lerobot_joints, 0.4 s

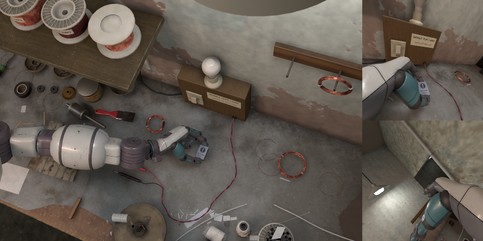R joints 84 38 -18 115 -94 60 -100, 610 -64 791, -10 98 -17, 97 13 21, 119, tips 21 -14 152, 30 130 154, 6 130 155. L joints -19 53 18 112 9 -38 115, 541 611 49, 66 -27 -70, -39 -92 0, 25, tips 22 -26 153, 22 -88 154, 9 -56 78. Torso joints 516. Camera 668 187 1417, -13 37 -92, 99 0 -14
{"right_j1.pos": 84.2, "right_j2.pos": 37.5, "right_j3.pos": -17.6, "right_j4.pos": 115.4, "right_j5.pos": -94.2, "right_j6.pos": 60.3, "right_j7.pos": -100.1, "right_grip.pos": 100, "right_thumb_x.pos": 21.3, "right_thumb_y.pos": -13.5, "right_thumb_z.pos": 151.9, "right_index_x.pos": 29.9, "right_index_y.pos": 129.6, "right_index_z.pos": 153.6, "right_middle_x.pos": 5.7, "right_middle_y.pos": 130.2, "right_middle_z.pos": 154.5, "left_j1.pos": -18.6, "left_j2.pos": 52.6, "left_j3.pos": 18.0, "left_j4.pos": 112.3, "left_j5.pos": 9.1, "left_j6.pos": -38.1, "left_j7.pos": 115.3, "left_grip.pos": 21, "left_thumb_x.pos": 22.4, "left_thumb_y.pos": -26.1, "left_thumb_z.pos": 152.7, "left_index_x.pos": 22.2, "left_index_y.pos": -88.0, "left_index_z.pos": 154.0, "left_middle_x.pos": 8.5, "left_middle_y.pos": -55.7, "left_middle_z.pos": 78.2, "t1.pos": 515.9}

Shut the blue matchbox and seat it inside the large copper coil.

{"right_j1.pos": 84.0, "right_j2.pos": 37.5, "right_j3.pos": -17.6, "right_j4.pos": 115.5, "right_j5.pos": -94.2, "right_j6.pos": 60.2, "right_j7.pos": -100.2, "right_grip.pos": 100, "right_thumb_x.pos": 21.2, "right_thumb_y.pos": -13.5, "right_thumb_z.pos": 151.9, "right_index_x.pos": 30.0, "right_index_y.pos": 129.5, "right_index_z.pos": 153.6, "right_middle_x.pos": 5.7, "right_middle_y.pos": 130.2, "right_middle_z.pos": 154.5, "left_j1.pos": -6.2, "left_j2.pos": 56.3, "left_j3.pos": 9.1, "left_j4.pos": 110.8, "left_j5.pos": 9.4, "left_j6.pos": -43.0, "left_j7.pos": 115.2, "left_grip.pos": 9, "left_thumb_x.pos": 23.3, "left_thumb_y.pos": -41.4, "left_thumb_z.pos": 149.7, "left_index_x.pos": 24.2, "left_index_y.pos": -73.1, "left_index_z.pos": 151.0, "left_middle_x.pos": 8.5, "left_middle_y.pos": -55.1, "left_middle_z.pos": 78.6, "t1.pos": 516.8}
